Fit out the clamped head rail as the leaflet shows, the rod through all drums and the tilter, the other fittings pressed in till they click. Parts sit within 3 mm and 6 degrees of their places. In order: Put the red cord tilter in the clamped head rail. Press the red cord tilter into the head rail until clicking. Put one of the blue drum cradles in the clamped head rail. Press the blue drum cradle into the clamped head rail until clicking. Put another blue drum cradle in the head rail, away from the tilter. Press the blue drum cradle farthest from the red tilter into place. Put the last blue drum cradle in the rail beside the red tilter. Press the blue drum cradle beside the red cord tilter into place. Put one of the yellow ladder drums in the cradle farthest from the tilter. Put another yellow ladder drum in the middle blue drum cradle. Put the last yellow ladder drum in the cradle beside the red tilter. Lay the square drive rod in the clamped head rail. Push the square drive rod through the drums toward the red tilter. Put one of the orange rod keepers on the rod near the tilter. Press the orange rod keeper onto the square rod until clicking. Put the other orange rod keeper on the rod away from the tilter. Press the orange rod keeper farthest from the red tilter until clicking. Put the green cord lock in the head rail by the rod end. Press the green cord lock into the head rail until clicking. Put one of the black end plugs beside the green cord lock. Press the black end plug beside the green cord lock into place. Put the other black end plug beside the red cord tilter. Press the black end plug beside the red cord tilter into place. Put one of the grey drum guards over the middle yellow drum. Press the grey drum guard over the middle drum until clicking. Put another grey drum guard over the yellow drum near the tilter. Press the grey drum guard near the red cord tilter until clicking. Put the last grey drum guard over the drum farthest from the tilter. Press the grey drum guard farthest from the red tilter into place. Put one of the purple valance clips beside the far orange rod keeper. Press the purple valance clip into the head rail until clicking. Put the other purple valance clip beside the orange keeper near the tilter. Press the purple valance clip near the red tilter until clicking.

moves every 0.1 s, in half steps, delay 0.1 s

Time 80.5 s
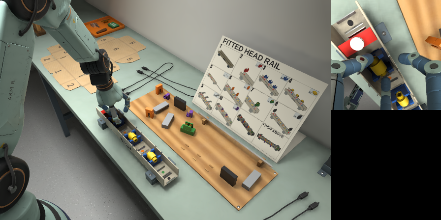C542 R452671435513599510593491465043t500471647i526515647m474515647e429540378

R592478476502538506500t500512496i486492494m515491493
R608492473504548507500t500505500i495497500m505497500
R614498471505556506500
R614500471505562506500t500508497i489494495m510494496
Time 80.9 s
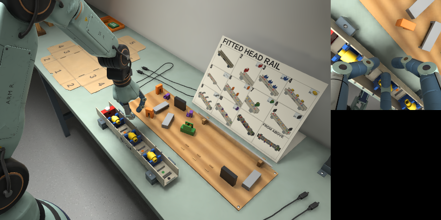C542 R470666430511599509581496441019t500481645i515509644m486508644e435539374

R611500471504566507500t500524487i472484480m528484480
R609500472504568507500t500499501i503502501m497502501
R605500473505568506500m489507506
R602502473504568505500t500490505i511507506
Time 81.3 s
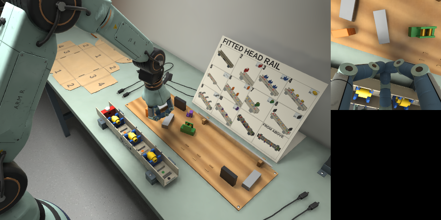C542 R495666424509599507543503410000t500491642i506503640m494502641e446544373

R600500474502566506500
R603500474502566506500
R605500473502568506500
R608502470502568506500
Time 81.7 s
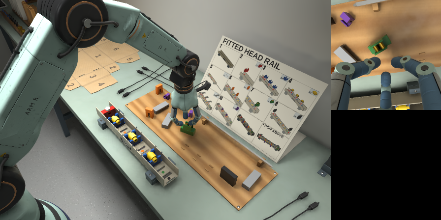C542 R520666418506600505486506401022t500481647i517509646m483510647e462554372

R611502471501566504500
R612502472500562503500
R608508473500554503500
R600518474501548502500
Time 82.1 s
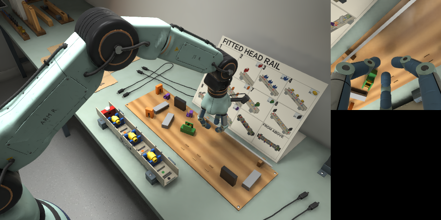C542 R545666412504600503441505420023t500481647i517509646m483510647e476569371

R576534482501536502500
R546542490500524500500
R522530495
R504508499500502497500
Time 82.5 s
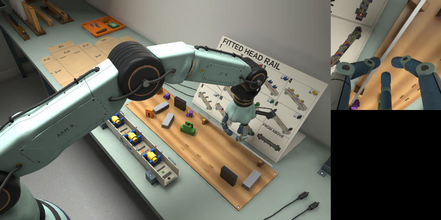C542 R558673408502600502423503436023t500481647i517509646m483510647e483581370

hold
hold
R500512500
R500522500
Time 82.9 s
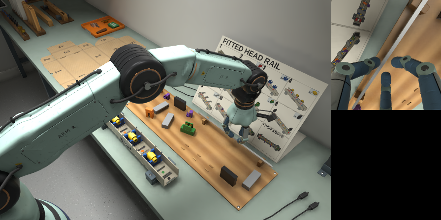C542 R559674408503600503423504437023t500481647i517509646m483510647e484582370

R500524500
R500520500
R500516500
R500510500
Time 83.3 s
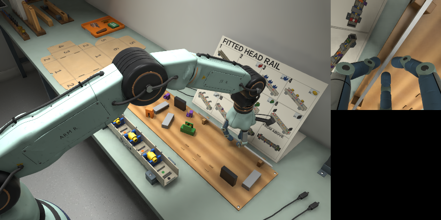C542 R559679408503600502423504436023t500481647i517509646m483510647e484584370

R500506500
hold
hold
hold
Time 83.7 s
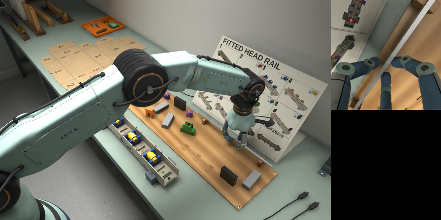C542 R559680408504600503423504436023t500481647i517509646m483510647e485585370

Rt500506500i496498500m505497500
hold
Rt500506500m505497500
Rt500506500i496498500m505497500
Rt500501499i496498500m505497499
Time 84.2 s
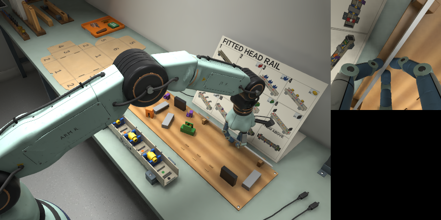C542 R559680408504600503423504436013t500487647i513508646m488507647e485585370

Rt500500499i496497500m500500499
Ri496497500
Ri496497500m498500500
Ri495496500
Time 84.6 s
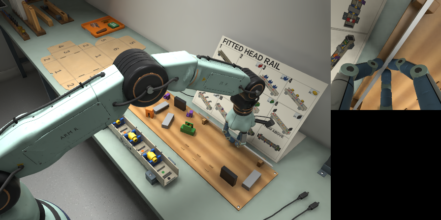C542 R559680408504600503423504436010t500486647i509506647m489507646e485585370

Ri495496499
Rt500505498i494496496m505497497
Rt500514494i486490489m515491491
Rt500521488i479486482m523487483
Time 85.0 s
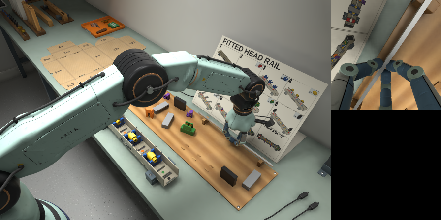C542 R559680408504600503423504436004t500487647i504505646m491505645e485585370

Rt500522487i480485482m523487483
R500496500i478485481
R500492500
R500480500
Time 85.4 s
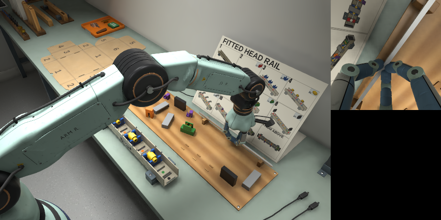C542 R559680408504600503423504436001t500488646i503504645m493504644e485585370

R500464500
R500452500
R500446500
R500458500
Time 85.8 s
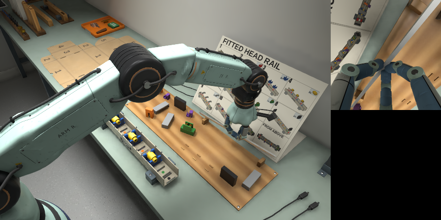C542 R559671408504600503423504436001t500488646i503504645m493504644e483581370

R500478500
hold
R500500500501500502500
hold
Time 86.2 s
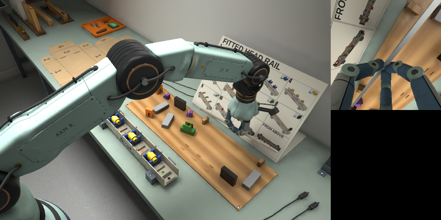C542 R559667408504600503423504436001t500488646i503504645m493504644e482579369

hold
R488490479
R473482455501500502500
R456482428504500502500
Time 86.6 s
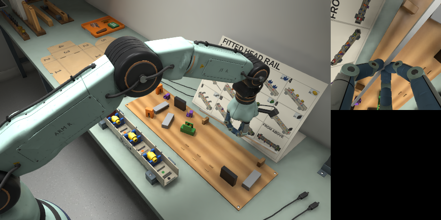C542 R557666405503600503423504436001t500488646i503504645m493504644e482576368

R444492407505500503500
R436496395507500505500
R435498393505500506500
R436500392505500506500
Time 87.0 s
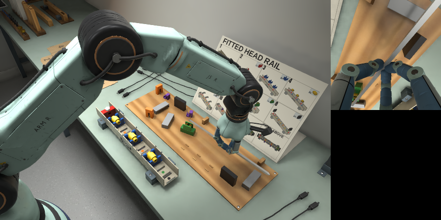C542 R545664384501600508423506437001t500488646i503504645m493504644e475558358

R435500390506500508500
R435500393506498508500
R437504396505498506500
R441518401505500506500
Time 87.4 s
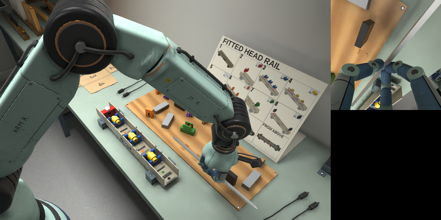C542 R531665360497599513423506436001t500488646i503504645m493504644e468547347

R448536416505500506500
R466554443
R482560468501500502500
R493538488501500502500
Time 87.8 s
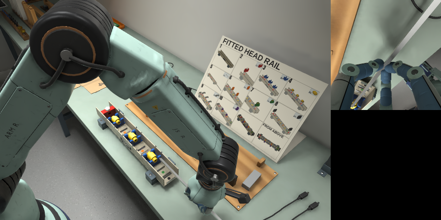C542 R521674344494599516423506437001t500488646i503504645m493504644e468545339

hold
hold
hold
R499502508494498505500
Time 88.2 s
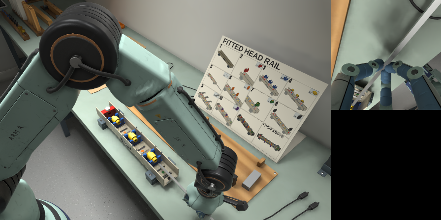C542 R521677343494598517423506437001t500488646i503504645m493504644e470548338

R497504513490498510500
R495504512494498508500
R493500511
R489498512
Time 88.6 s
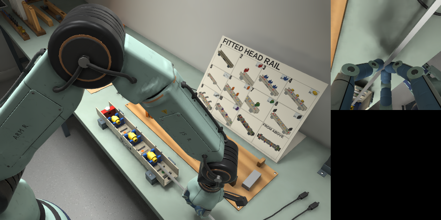C542 R520678346488599512424499435001t500488646i503504645m493504644e472549341

R487498513
R489500515
R487500516
R487500516
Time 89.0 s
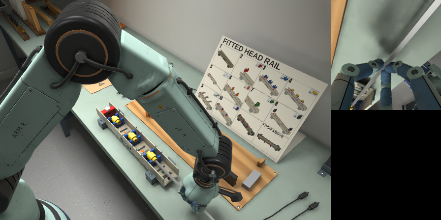C542 R517678349489599512424499435001t500488646i503504645m493504644e470548343

R489500515
R494498508
R497498503
hold
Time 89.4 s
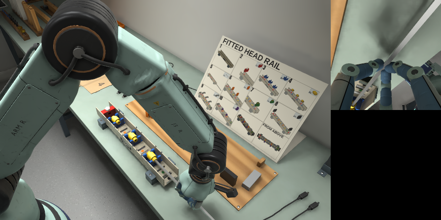C542 R515678351489599512424499435001t500488646i503504645m493504644e469547344

R500500500
R500500503
R492500512
R482500522
R471498534
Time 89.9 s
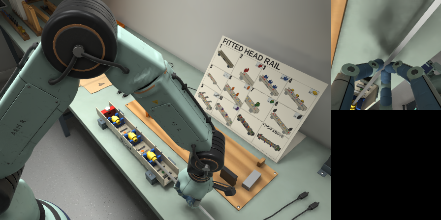C542 R514678353488599512424499435001t500488646i503504645m493504644e468547344

R464500545
R466500544
R469500538
R475500529
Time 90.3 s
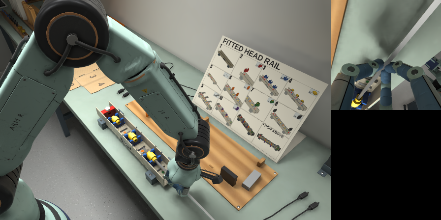C542 R507678362489599512424499435001t500488646i503504645m493504644e465545348

R483498520
R493498511
R498500504
hold
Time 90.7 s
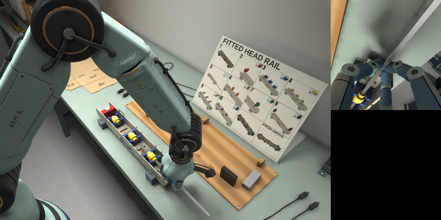C542 R503678366489599512424499435001t500488646i503504645m493504644e462544351

hold
R492498506500502500500
R486498511500502497500
R484498516
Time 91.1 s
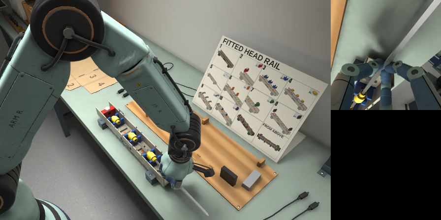C542 R502678367489599512423500436001t500488646i503504645m493504644e461543351

R486496517499500498500
R486496517
R486496517499500498500
R486496517
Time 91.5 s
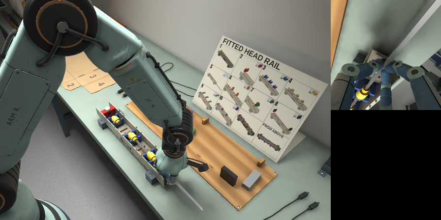C542 R499677370491599511423500436001t500488646i503504645m493504644e459542353

R486496517497500500500
R487498519
R485498520
R484498521
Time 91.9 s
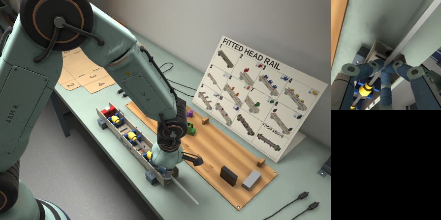C542 R496677374491599510423499436001t500488646i503504645m493504644e457541355

R483498520
R486500517
R490500513
R494500508
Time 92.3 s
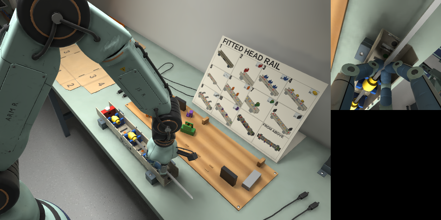C542 R493676378491599510423499436001t500488646i503504645m493504644e455540356

hold
hold
hold
Rt500511495i488492492m511493493
Rt500499500i499500500m501500500
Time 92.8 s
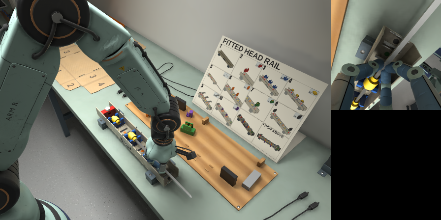C542 R492676379491599510423499436001t500488646i503504645m493504644e455540357

Rt500498500i502501500m498501500
Rt500497500i503502500m497502500
Rt500491499i513507500m492504500
Rt500489499i516508500m493504501
